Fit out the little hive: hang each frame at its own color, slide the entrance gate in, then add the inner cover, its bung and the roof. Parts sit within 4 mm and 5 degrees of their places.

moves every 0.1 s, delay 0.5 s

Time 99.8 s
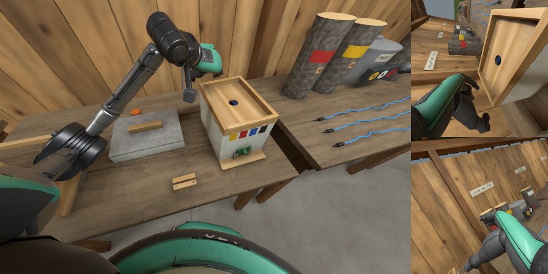C551 R600523315438520576569467565096t515488623i521606624m504606625r487607622l472604602e610581201 L496559359479573565405499469038t516488617i515415624m506456574r490460566l479461559e418568290 E510547

L443527518497500499500t501483497i501518498r500500497l501499497
L443529518497500499500t501487497i501514497m500500497
L444530518497501499500i501508495m500500497r500500497l501500498
L444532517497501499500t498512495i499488489m500500503r500500502l500500502
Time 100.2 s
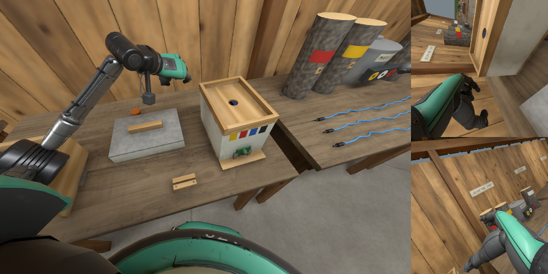C551 R600523315438520576569467565096t515488623i521606624m504606625r487607622l472604602e610581201 L471570367480576562404499471034t515487617i516419621m506457574r490459565l478461559e401567277 E510547

L445533517497500500500t498517501i498481499r500501503l500500502
L448533516497500500500t500516503m500500504r500500504
L452533515t501509504r500500502l500500502
L460531512499500500500i500498501
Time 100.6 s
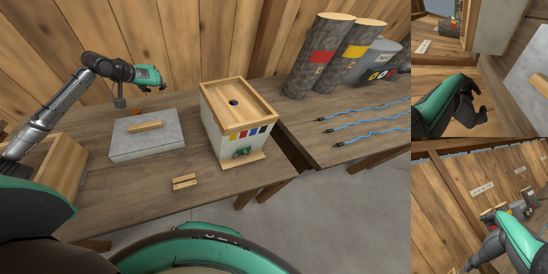C551 R600523316438520576569467565096t515488623i521606624m504606625r487607622l472604602e610581201 L446582374483579559404500472012t516473615i517433620m506456570r490459563l479460556e393564269 E510547

L469527509t498501501
L479520506t499500500
L487513504500500501500
L494507501
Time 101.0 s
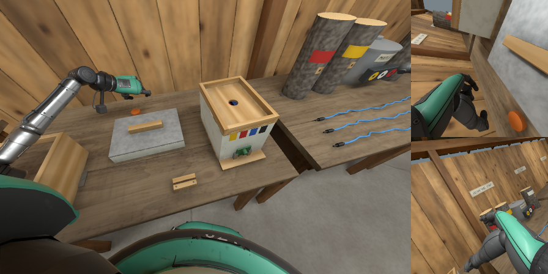C551 R600523316438520576569467565096t515488623i521606624m504606625r487607622l472604602e610581201 L423597381485582555404500473038t515489616i515416617m506456574r490460565l479461558e395565270 E510547

hold
hold
hold
hold
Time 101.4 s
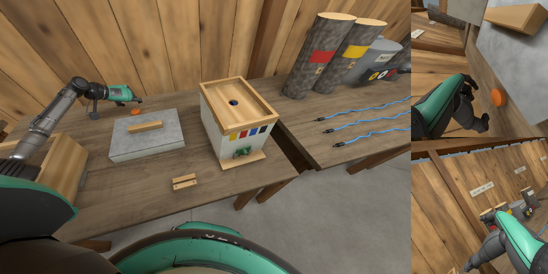C551 R600523315438520576569467565096t515488623i521606624m504606625r487607622l472604602e610581201 L412607385486583554404501474040t514491617i515415618m506456574r490460566l479461560e397567272 E510547

hold
L503505500
L505512500
L506520500499500500500
L505523500t500498497i500503496
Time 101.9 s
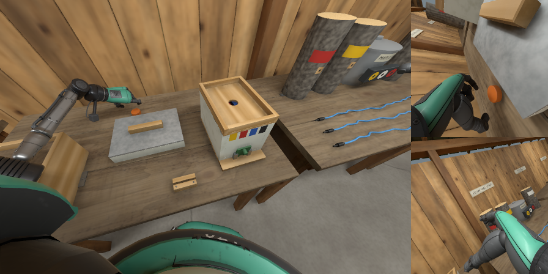C551 R600523316438520576569467565096t515488623i521606624m504606625r487607622l472604602e610581201 L411609385485583554403500474040t515491617i515415618m506456574r490460566l479461560e398567273 E510547

L503521499t500495492i500505492
L501515499t501496493
L500508500t501496494i501504494
Lt501496496i501504497
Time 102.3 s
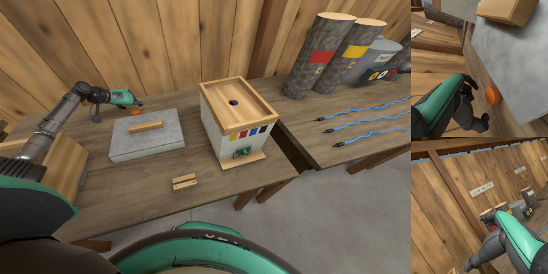C551 R600523316438520576569467565096t515488623i521606624m504606625r487607622l472604602e610581201 L412614385485583554403500474040t515491617i515415618m506456574r490460566l479461560e399569273 E510547

L500499500t501495497i501504498
Lt501496499i501504500
Lt501495500i501505500
Lt500498500i500502499
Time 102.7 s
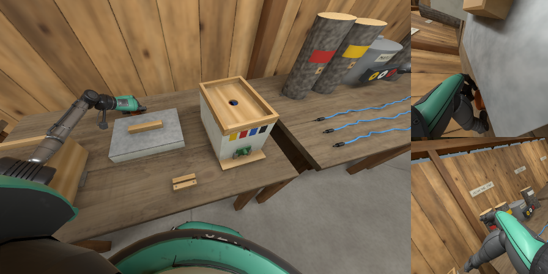C551 R600523316438520576569467565096t515488623i521606624m504606625r487607622l472604602e610581201 L413620385485583554403500474032t515486609i515421609m506456574r490460566l479461560e401571273 E510547

Lt500493498i501507497m500500498r500500498l500500498
Lt501488496i502512495m500500497r500500497
L500498500t501486496i502513495m500500497r500500497l501500497
L501491500i502514496m500500497r500500497
L502482499t501486496m500500497r500500497l501499498
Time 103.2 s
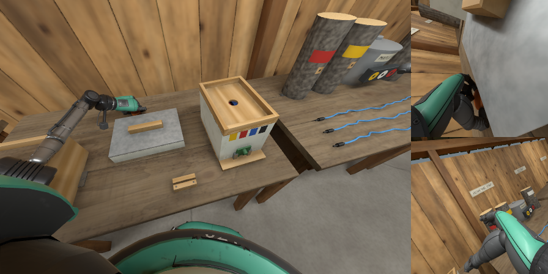C551 R600523316438520576569467565096t515488623i521606624m504606625r487607622l472604602e610581201 L413620385485583554403500474025t517481607i517425608m506456574r490460566l479461560e401571273 E510547

L506470498501500500500m500500497r500500497l501499498
L512460496m500500497r500500497l500500498
L521453494i502514495m500500497l500500498
L529450492m500500497r500499497l500500498
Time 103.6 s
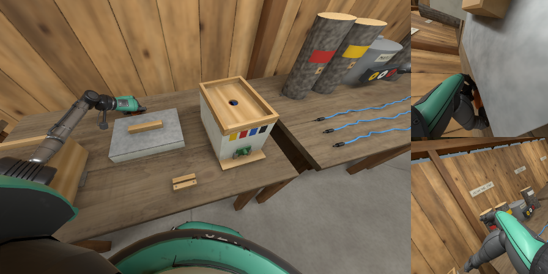C551 R600523316438520576569467565096t515488623i521606624m504606625r487607622l472604602e610581201 L413620385485583554403500474024t517480606i517426607m506456571r490460563l479461557e401571273 E510547

L538452489
L544457487499501499500m500499497l500499498
L548463486
L550467486t500486496r499499499
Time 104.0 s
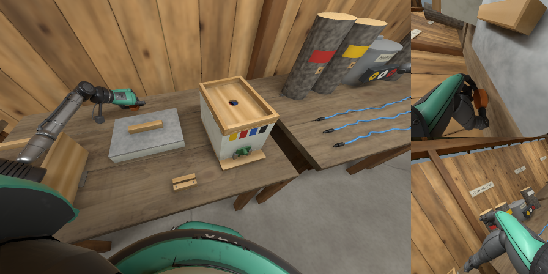C551 R600523316438520576569467565096t515488623i521606624m504606625r487607622l472604602e610581201 L417606384485583554404500474024t517480607i517426607m506456567r490460560l479460554e396567271 E510547

L553471485
L555474484
L556477483r500498499l500499499
L556480483500501499500
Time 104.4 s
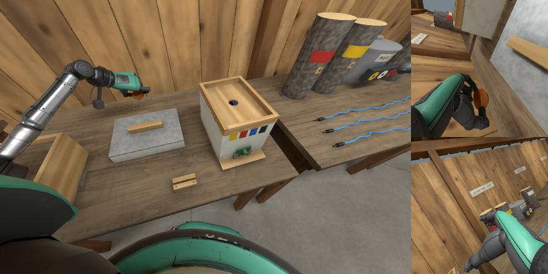C551 R600523316438520576569467565096t515488623i521606624m504606625r487607622l472604602e610581201 L433586379485583554404499474024t517480607i516426607m506456564r490459557l478459552e394563272 E510547

L557483483
L558485483
L558486483499500499500
L559489483
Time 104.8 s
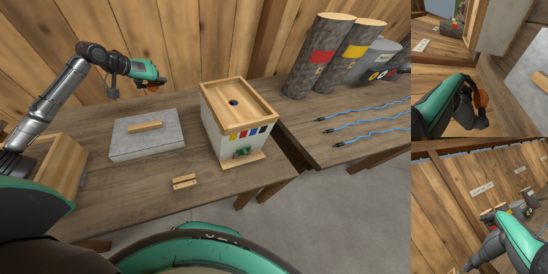C551 R600523316438520576569467565096t515488623i521606624m504606625r487607622l472604602e610581201 L456573372484583554404499473024t516480607i516426607m506455563r490458557l478459551e399563278 E510547

L559492483
L559494482
L559499482500501500500
L557504483
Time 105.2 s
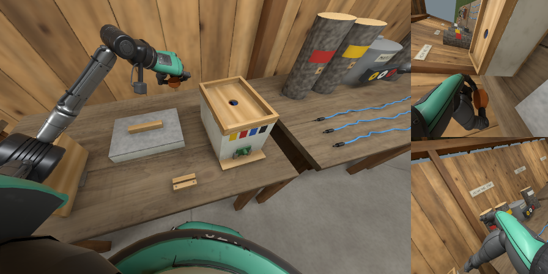C551 R600523316438520576569467565096t515488623i521606624m504606625r487607622l472604602e610581201 L481566365485583554404500474024t516480607i516426607m506455563r490457556l478458551e411565288 E510547

L549510486
L539515488
L526515492
L515512495
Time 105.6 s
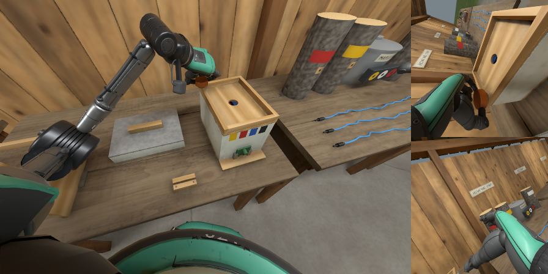C551 R600523316438520576569467565096t515488623i521606624m504606625r487607622l472604602e610581201 L507563357485583554404500473024t516480607i516426607m506455563r490457556l478458550e428566297 E510547

L506507498
hold
hold
hold
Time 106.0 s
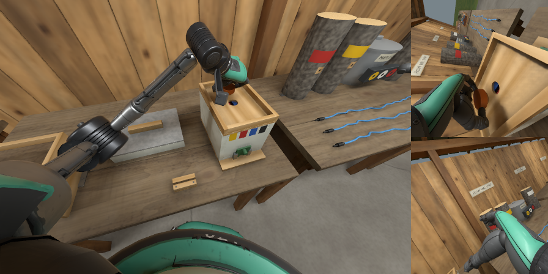C551 R600523316438520576569467565096t515488623i521606624m504606625r487607622l472604602e610581201 L526567351485583554403500474024t516480607i516426607m506455563r490457556l478458550e440568299 E510547

hold
L499506499498500501500
L499513499497500501500
L500514499498500501500
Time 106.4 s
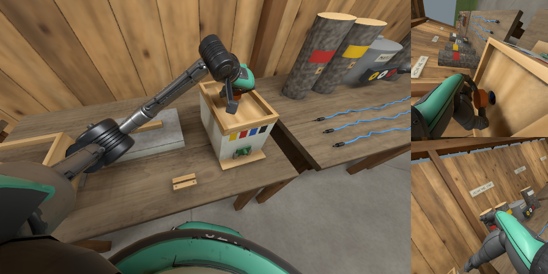C551 R600523316438520576569467565096t515488623i521606624m504606625r487607622l472604602e610581201 L529570350486583554403500474024t516480607i516426607m506455563r490457556l478458550e441568299 E510547

L500510500
hold
L499501499
hold
hold
